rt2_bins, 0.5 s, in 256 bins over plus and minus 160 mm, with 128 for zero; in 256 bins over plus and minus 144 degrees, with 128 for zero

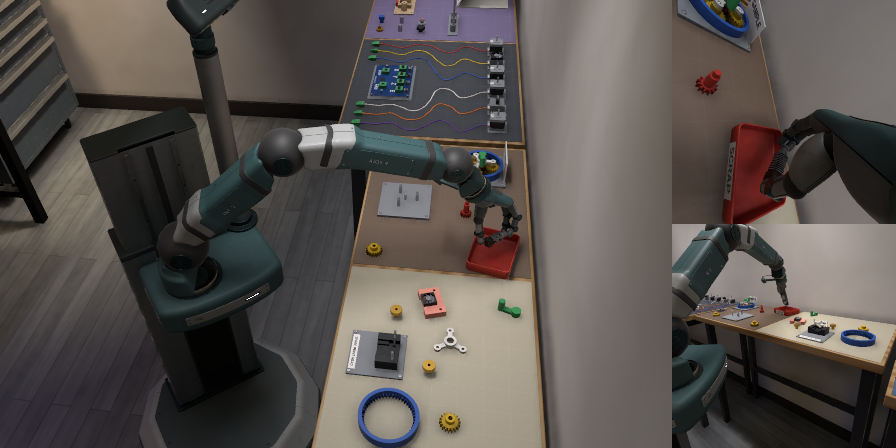R 370 635 66, 26 -9 -96, 8 99 -7, 54, tips 15 10 124, 24 79 125, 6 81 125. Base. Camera 1146 -160 1117, -65 33 -68, 49 87 -5

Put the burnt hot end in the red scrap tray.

0 128 126 119 129 127 129 151 128 128 128 128 128 128 128 128 128 128 128 128
